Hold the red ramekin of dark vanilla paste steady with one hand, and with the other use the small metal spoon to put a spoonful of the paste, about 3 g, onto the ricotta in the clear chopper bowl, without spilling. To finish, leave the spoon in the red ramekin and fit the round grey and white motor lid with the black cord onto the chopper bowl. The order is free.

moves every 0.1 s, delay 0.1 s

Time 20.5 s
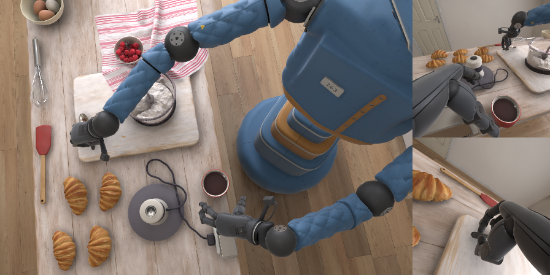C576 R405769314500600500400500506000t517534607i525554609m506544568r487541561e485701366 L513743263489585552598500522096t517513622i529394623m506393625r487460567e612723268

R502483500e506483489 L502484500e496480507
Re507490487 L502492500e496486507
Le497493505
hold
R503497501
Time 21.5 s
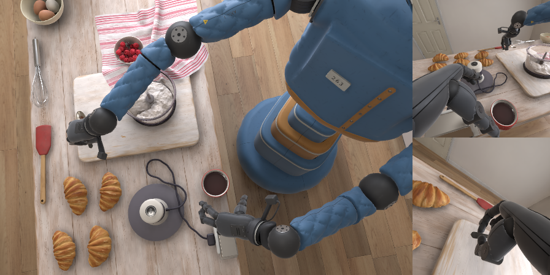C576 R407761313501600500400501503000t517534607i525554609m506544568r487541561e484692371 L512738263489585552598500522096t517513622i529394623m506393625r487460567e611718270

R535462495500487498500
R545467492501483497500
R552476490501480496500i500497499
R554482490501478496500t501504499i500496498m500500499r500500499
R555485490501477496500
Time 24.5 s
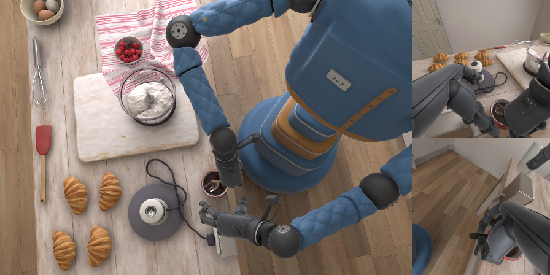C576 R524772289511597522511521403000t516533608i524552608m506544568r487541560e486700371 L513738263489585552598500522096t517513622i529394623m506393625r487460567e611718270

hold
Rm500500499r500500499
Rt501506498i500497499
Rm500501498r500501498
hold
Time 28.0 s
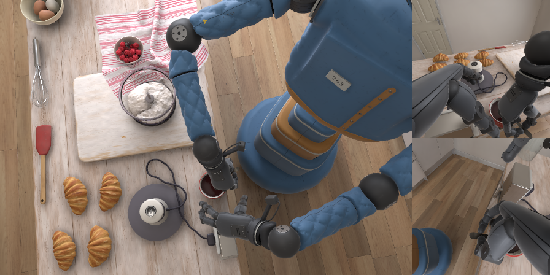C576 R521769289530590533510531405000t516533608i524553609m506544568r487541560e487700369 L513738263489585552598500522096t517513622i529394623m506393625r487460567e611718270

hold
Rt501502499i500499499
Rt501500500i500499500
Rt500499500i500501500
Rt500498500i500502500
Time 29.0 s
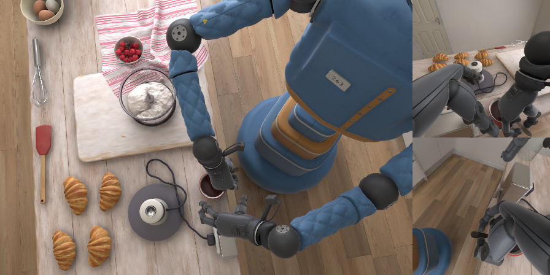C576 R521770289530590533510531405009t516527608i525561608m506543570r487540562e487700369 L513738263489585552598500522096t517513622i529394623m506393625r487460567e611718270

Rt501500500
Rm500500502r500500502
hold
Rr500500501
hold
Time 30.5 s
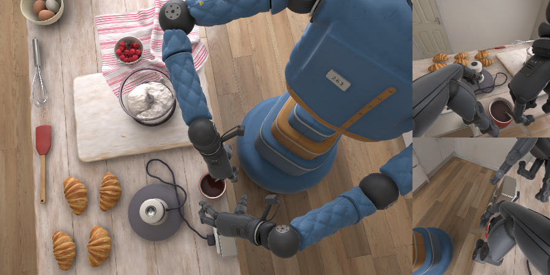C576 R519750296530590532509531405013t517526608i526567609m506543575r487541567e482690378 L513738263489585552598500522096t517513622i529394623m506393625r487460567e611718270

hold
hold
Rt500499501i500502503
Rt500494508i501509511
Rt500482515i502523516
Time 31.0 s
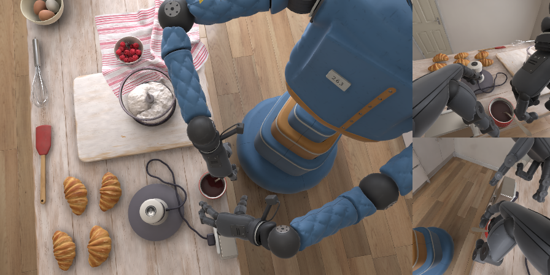C576 R519750296530590533510531405014t517525608i526568610m506543575r487541567e482690378 L512738263489585552598500522096t517513622i529394623m506393625r487460567e611718270

Rt500469513i503531512
Rt500472507i502526504
Rt500479501i501514500
Ri501507499
Rt500494499
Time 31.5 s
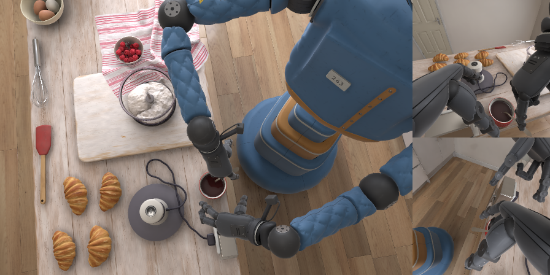C576 R519750296530590533510531405066t517491623i529603624m506543575r487541567e482690378 L513738263489585552598500522096t517513622i529394623m506393625r487460567e611718270

hold
R503498501501502499500t500509501i500497501
R506497502502509495500t500512502i499492501
R509496503504517490500t500514502i499489501
R513496504507524485500i499490500
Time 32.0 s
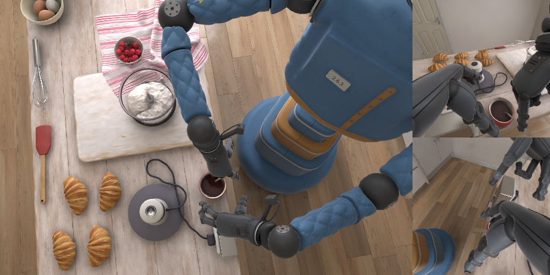C576 R521749296541586531499534406056t517497624i528596627m506543575r487541567e482690380 L513738263489585552598500522096t517513622i529394623m506393625r487460567e611718270

R515495504508529482500t500505500
R515494503509531481500i500494499
R514494502511531480500t500502498i499491499
R512495502512531479500t500508499i499490499e500502511
R509495502512531479500t500511500i499489500e500501513
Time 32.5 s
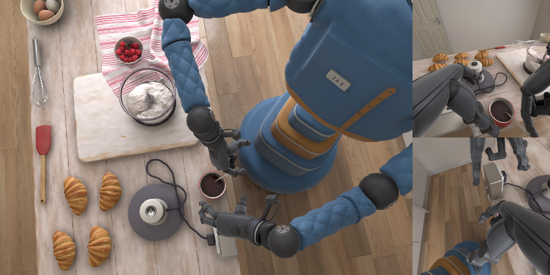C576 R529746297577562512469554422043t517504624i527584625m506543575r487541567e482692388 L513738263489585552598500522096t517513622i529394623m506393625r487460567e611718270

R507495502512530479500t500511500i499488500e500501514
R507496502513530479500t500510500i499488500
R505497502513530479500t500508500i500495500
R503498503513529478500t500507500i500495500
R501500503514528478500t500501500i500499500
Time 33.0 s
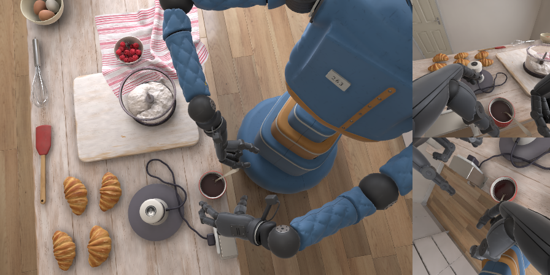C576 R532743297592529473462583460021t517519624i526570625m506543575r487541567e482693396 L513738263489585552598500522096t517513622i529394623m506393625r487460567e611718270

R499502504515528478500t500501499i500493499m500500499r500500499
R498503504515528477500t500502500i500499500m500501500r500499500
R497504505515528477500t500505500
R497505506515527477500m500500501r500500501
R496507507515527477500t500502500i500498500
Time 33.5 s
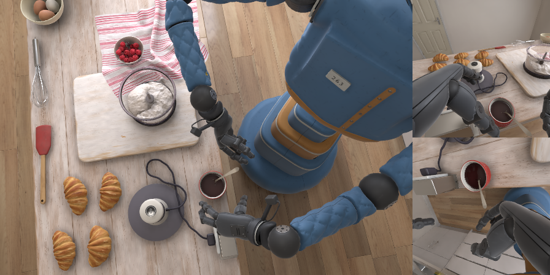C576 R529745298570504429497600503015t517524624i525567625m506544575r487540567e483693404 L513738263489585552598500522096t517513622i529394623m506393625r487460567e611718270

R496509508515527477500t500501500i500501500e501496510
R496510510515526476500i500501500
R495510510515526475500i500501500
R495512511515526475500
R495513512515526476500
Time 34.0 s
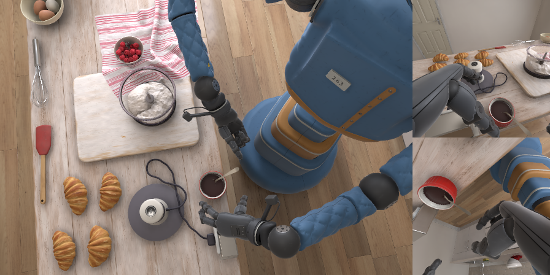C576 R525750301533505406542589519014t517525624i525567625m506544575r487540567e485692410 L513738263489585552598500522096t517513622i529394623m506393625r487460567e611718270

R496514512514524477500
R498518506511519481500
R499522499507513486500
R501522492504507493500
R502518490
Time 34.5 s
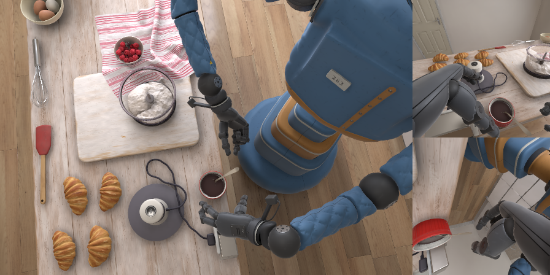C576 R521762304502518402575564514014t517525624i525567625m506544575r487540567e485696409 L513738263489585552598500522096t517513622i529394623m506393625r487460567e611718270

R502509494
hold
R501498500
hold
L501500501
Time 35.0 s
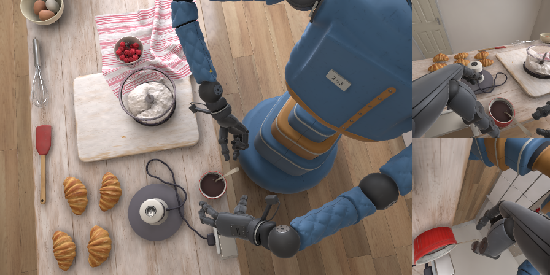C576 R521765302501519402576564513014t517525624i525567625m506544575r487540567e485698407 L513738263489585552598500522096t517513622i529394623m506393625r487460567e611718270

R502498498 L500505503e501499498
R502499496 L499511506499500500500e503499497
R501499495 L498517508498500500500e503501497
R501499494 L497520510e502502499
R502500493 L497521510499500500500e501502500
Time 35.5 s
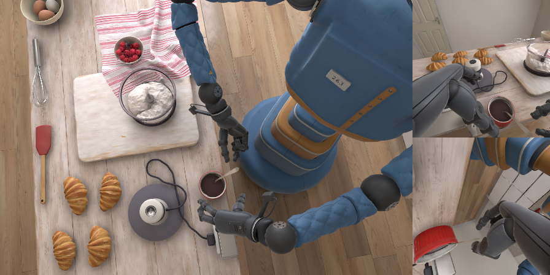C576 R521766300501519402576564513014t517525624i525567625m506544575r487540567e485699405 L511744266489586550598500522096t517513622i529394623m506393625r487460567e613719269

R502500492 L497521510498500500500e500500501
R502500492 L497522510e499500501
R502499492500501500500 L497521511499500500500e498500502
R502500493 L497521510498500500500e497499503
R501500493 L497521511498500500500e496498504
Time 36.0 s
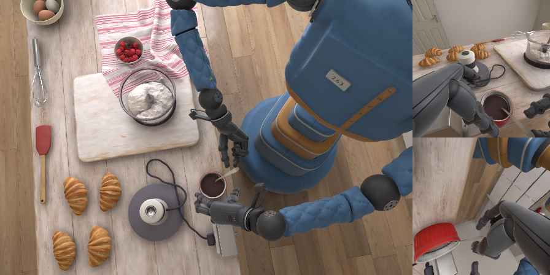C576 R521766295501519402576564513014t517525624i525567625m506544575r487540567e484699400 L508757271490587548598500521096t517513622i529394623m506393625r487460567e613719270

R502500493 L497522511e495498504
R502499493 L497521510499500500500e494499505
R501499493 L498520509498500500500e493498506
R501499495 L499518509e493498506
R502499496 L500515508e494499505
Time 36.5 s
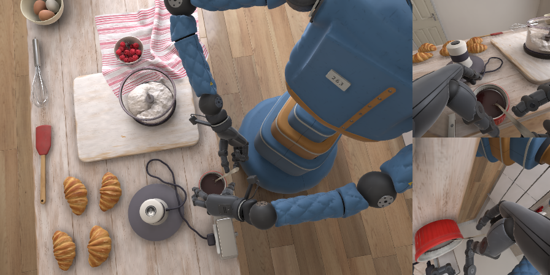C576 R521767291501519402576564513014t517525624i525567625m506544575r487540567e484700397 L506770276490589545598500521096t517513622i529394623m506393625r487460567e610719272

R502500497499501501500 L501511505e495499505
R502499498 L501504502e496499503
R502498499500500500500
Lr500499500
Lr500499501
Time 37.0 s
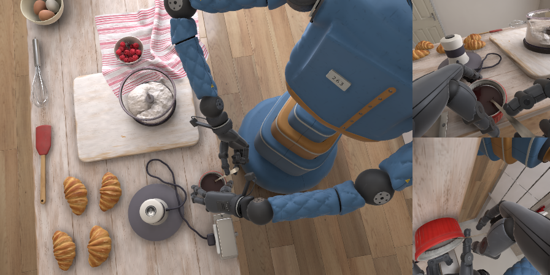C576 R521767290500518402576564512014t517525624i525567625m506544575r487540567e484700396 L505773277490589545598500521096t517513622i529394623m506393625r487460566e609719273

Rt500504500i500497500 Li500503501m500504500
Rt500505500i500495500 Li500504501m500505500r500500501
Rt500505500 Lm500505500
Rt500505500i500495500 Li499506500m500505500
Rt500504500i500495500 Li499506500m500505500
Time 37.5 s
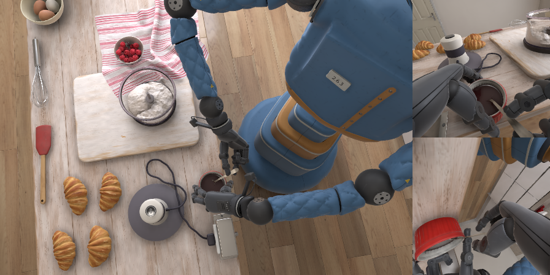C576 R521767290500518402576564512007t517530624i525563625m506544575r487540567e484700396 L505774277490589545598500521096t517513622i529398625m506398625r487460566e609719273

Rt500504500i500495500 Lm500505500
Rt500504500i500495500 Li500505500m500505500
Rt499504500i499495500 Li499505500m500505500
Rt499504500i499495500 Li500501500m500505500
Rt500505500i500494500 Lm500505500
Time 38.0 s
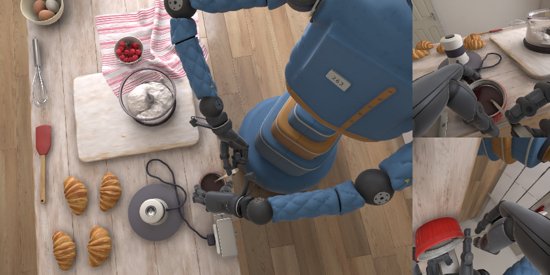C576 R521767290500519402576564512000t517535624i524555625m506544575r487540567e484700396 L505774277490589545598500521092t517513622i528405624m506406624r487460566e609719273

Rt500505500 Lm500501500
Rt500505500 Lt500494502i500505501m500502500
Rt501504499i500494498r500500499 Lt500488503i499509501m500505500r500500498
Rt501509496i499488495m500500497r500500497 Lt500483504i499511501m500508500r500500497
Rt502514494i498483492
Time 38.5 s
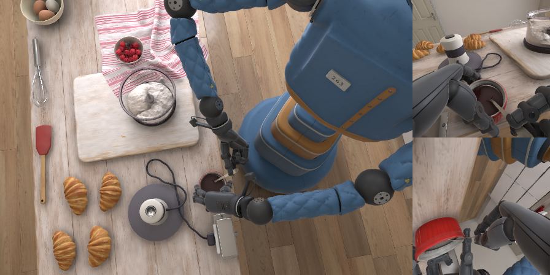C576 R521767290500519402576564512000t516539624i524552625m506544575r487540567e484700396 L505774277490589545598500521088t517511623i528406625m506407625r487460565e609719273

Rt503515494m500500497r500500497 Lt500484503i499514500m500511499r500500497
Rt504516494m500500497r500500497 Lm500511499r500500497
Ri499486494m500500497r500500497
Rm500500497r500500497 Lr500500497
hold
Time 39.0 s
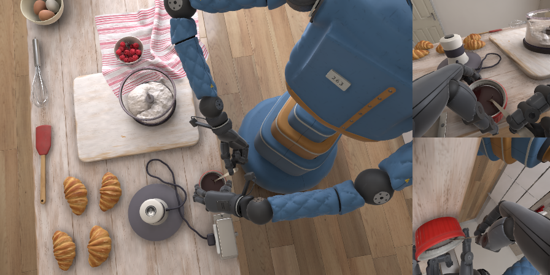C576 R521767290500519402576564512000t515540623i524550625m506544570r487540562e484700396 L505774278490589545598500521084t517509623i528407624m506409624r487460561e609719273

Ri499485493m500500497r500500497
Lr500499498
hold
Rm500500497r500501498
Re502505502 Lr500499499
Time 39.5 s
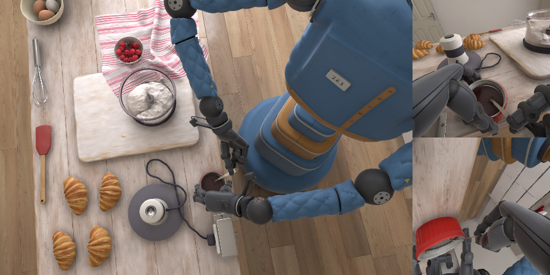C576 R521767290500519402576564512000t515540623i524550625m506544566r487541558e484700396 L505774278490589545598500521084t517509623i528407624m506409624r487459557e609719273

Re504510505
Rm500501498r500501499e505513507
Re506514508
Re507515508
Re508516508
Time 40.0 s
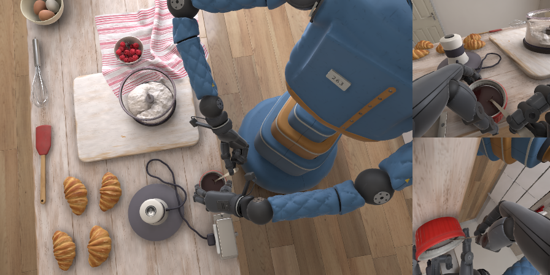C576 R521767290500519402576564512000t515540623i524550625m506545563r487542556e487706400 L505774278490589545598500521084t517509623i528407624m506409624r487458557e609719273

Re508517508
R501499500e509517508
Re510517507
Re511518507
Re512519506
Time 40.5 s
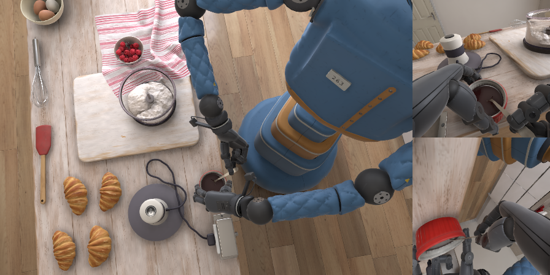C576 R521767290500519402576564512000t515540623i524550625m506545563r487542556e492715404 L505774278490589545598500521084t517509623i528407624m506409624r487458557e609719273

Re513519506
Re514520505
Rt506515494r500501500e516521505
Re517522504
Re519522503
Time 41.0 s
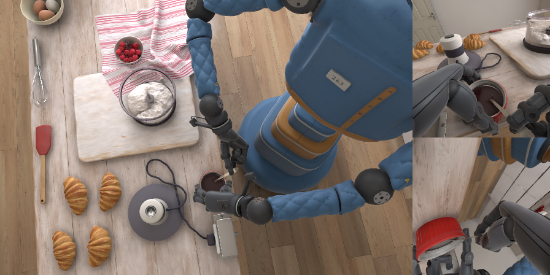C576 R521767290500519402576564512000t515540623i524550625m506545563r486543556e500726408 L505774278490589545598500521084t517509623i528407624m506409624r487458557e609719273

Re521522502
Re523523501
R501499500e524524499
Re526523497
Re528523495
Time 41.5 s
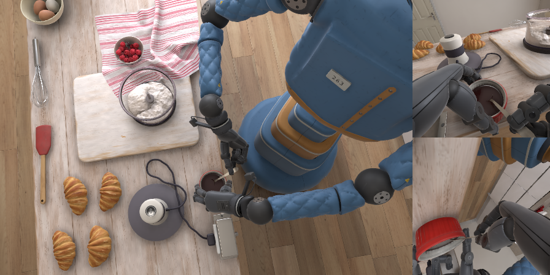C576 R521767290500519402576564512000t516540623i524550625m506545563r486543556e513738409 L505774278490589545598500521084t517509623i528407624m506409624r487458557e609719273

Re529522493
R501499500e530522491 Lt500486503r500499500
Re531520488
Re532519486
R501498500501500500500e528515484
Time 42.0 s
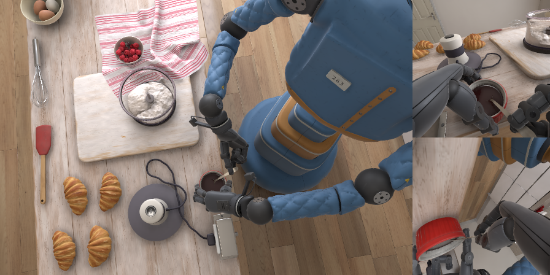C576 R521767290501518402576564512000t516540623i524550625m506545563r486543556e529750404 L505774278490589545598500521085t517509623i528407624m506409624r486457557e609719273

R504493504503496496500e510507487
R506487507505492491500e491498490
R506488506506494490500e487496491
R505492502505498493500
R504498499501499498500
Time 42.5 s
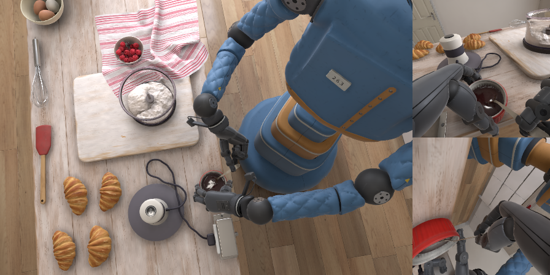C576 R523764293511526404582552523000t516540623i524550625m506545563r486543556e529750399 L506774278490589545598500521085t517510623i528408624m506409624r486457557e609719273

R502503498498499503500
R500505498497500505500
R498504498497501506500
R497504497496500507500
R498504498495500507500
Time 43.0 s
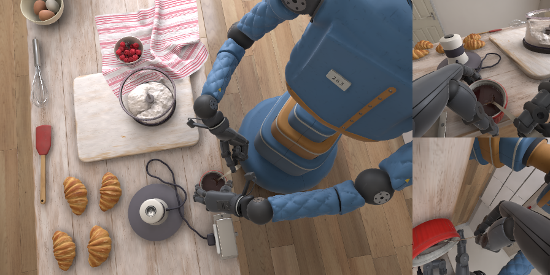C576 R523766291509522403578559521000t516540623i524550625m506545563r486543556e530751400 L506774278490589545598500521085t517510623i528408624m506409624r486457557e609719273

R499504499495500508500
R501503500493500511500t507515495i499484493
R505497504486500522500
R505488510481501531500e523501531
R495470525485502525500e514495537
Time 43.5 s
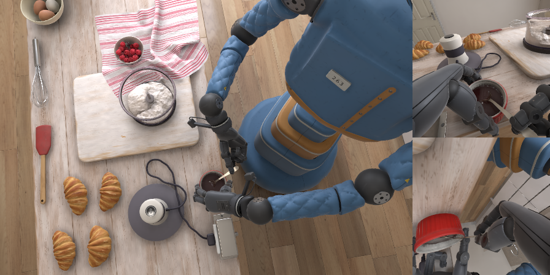C576 R523766292506506400558581508000t517540623i524550625m506545563r486543556e537751409 L505774278490589545598500521085t517510623i528408624m506409624r486457557e609719273

R481455540492504514500e500486541
R468455557497506506500e494476551
R462461570499507502500e498469557
R458470578499507500500e509468557
R454482582499508499500e521471549 Lt501486504m500509500
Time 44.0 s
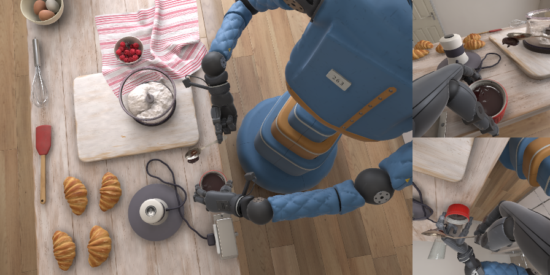C576 R507745320496496400540591495000t517540623i524550625m506545563r486543556e538738437 L506774278490589545598500521085t517510623i528408624m506409624r486457557e609719273

R455491579500508499500e526477535
R464496564500507500500e521485521
R475494543501505494500
R487484520506503480500
R493475504511501468500
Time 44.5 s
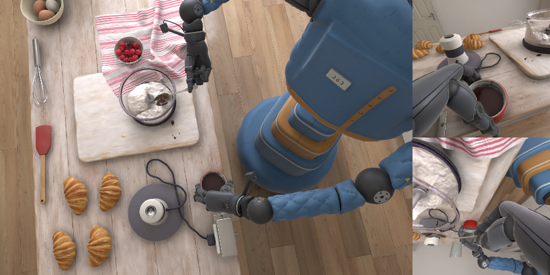C576 R488741353484499401546588492000t517540623i524550625m506545563r486543556e542728449 L506774278490589545598500521086t517512622i528408624m506410625r486457557e609719273

R492475497513500463500
R489478496513500463500
R487483495512500466500
R487488495510500472500
R490493496507500481500
